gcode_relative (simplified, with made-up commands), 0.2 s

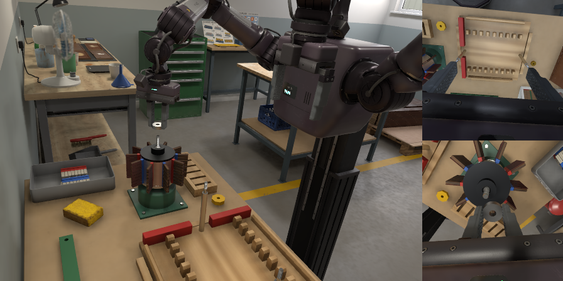R 536 -114 254, 0 -1 -100, 72 -69 0, 29. L 375 239 423, 0 0 -100, 0 100 0, 110. Base. Camera 812 688 609, -45 -79 -43, -89 46 9

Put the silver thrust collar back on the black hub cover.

T1 G91 G1 X5.2 Y19.1 Z-5.5 A0.0 B0.0 C0.0 S0.0
T2 G91 G1 X0.0 Y0.8 Z-0.1 A-0.1 B0.0 C0.0 S110.0
